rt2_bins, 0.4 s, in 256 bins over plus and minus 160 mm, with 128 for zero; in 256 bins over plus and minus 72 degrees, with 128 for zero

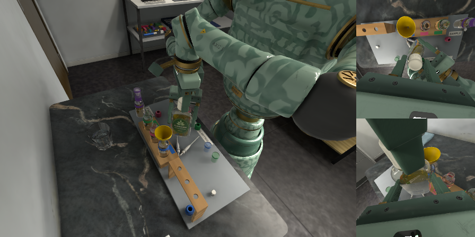R 424 33 150, 51 67 -54, 80 -60 -1, 72. L 426 32 243, 0 -1 -100, -28 -96 1, 46. Base. Camera 645 369 607, -35 -57 -74, -88 47 6

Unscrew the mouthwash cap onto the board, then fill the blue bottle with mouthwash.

0 128 128 128 128 128 128 106 128 128 128 128 128 46 148 128 128 128
